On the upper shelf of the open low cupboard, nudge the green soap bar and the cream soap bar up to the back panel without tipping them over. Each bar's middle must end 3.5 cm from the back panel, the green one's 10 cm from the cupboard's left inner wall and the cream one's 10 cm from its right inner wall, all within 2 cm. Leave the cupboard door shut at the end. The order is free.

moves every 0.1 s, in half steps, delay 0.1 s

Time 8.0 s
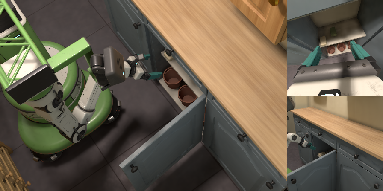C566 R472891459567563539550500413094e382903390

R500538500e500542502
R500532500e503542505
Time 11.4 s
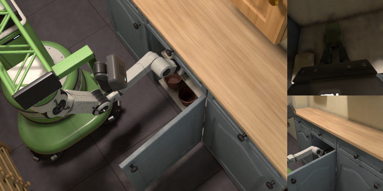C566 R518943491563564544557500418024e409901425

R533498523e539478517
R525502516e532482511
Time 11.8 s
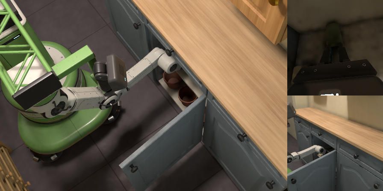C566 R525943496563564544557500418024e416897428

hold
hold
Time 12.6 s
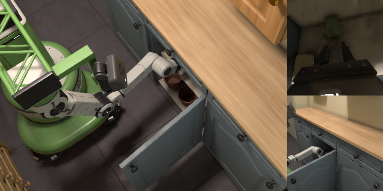C566 R513942488562564545558500419050e403907414

R419498450500494500539
R426498461500494500500
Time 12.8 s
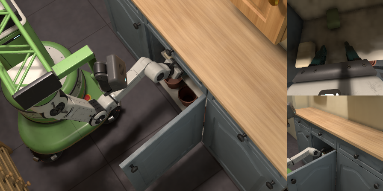C566 R503942482561564546560500420068e396910407

R442500482500492500500
R453502503500490500500
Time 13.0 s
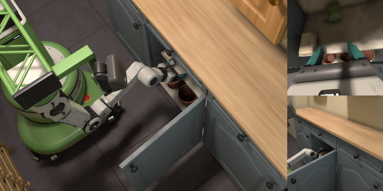C566 R496942478560564547562500422086e391911402

R461502516500490500500
R468500518500490500500
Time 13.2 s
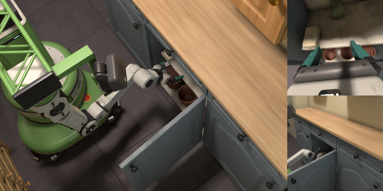C566 R491942479559564550565500424094e389911401

R477502522500492500500
R484500527500492500500e508500498
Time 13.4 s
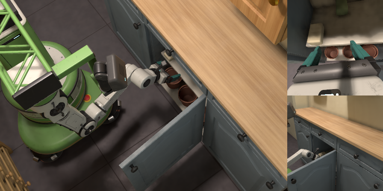C566 R488942481557564552567500426094e388911400

R486500526500492500500e514500499
R488502526500490502500
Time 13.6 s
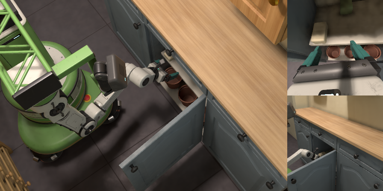C566 R487942484556564553569500427094e389911400

R480502536500488502500
R477502541498486500500
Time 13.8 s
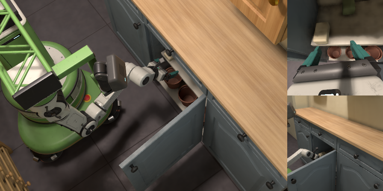C566 R486943487554564555571500430094e390911400

R477502541500488500500
R488500526500494500500
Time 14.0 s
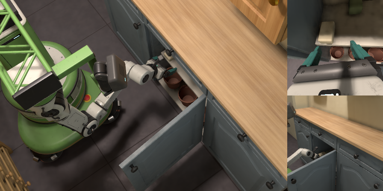C566 R483943491551565557575500434094e392911401

R496500509500498500500
hold
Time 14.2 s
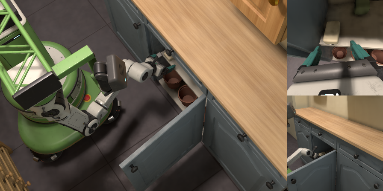C566 R482943493550564558576500435094e392911401

hold
R510500506
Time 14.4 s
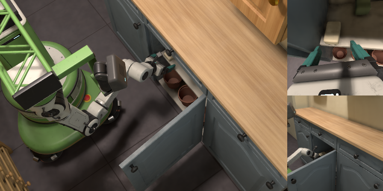C566 R482943493550564558576500435094e392911401

R518500514
R521498517
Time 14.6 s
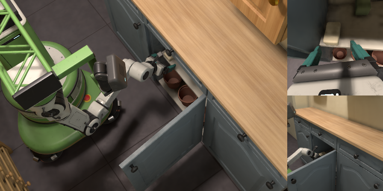C566 R484943495550564558576500435094e395911402

R521500517
R523498517
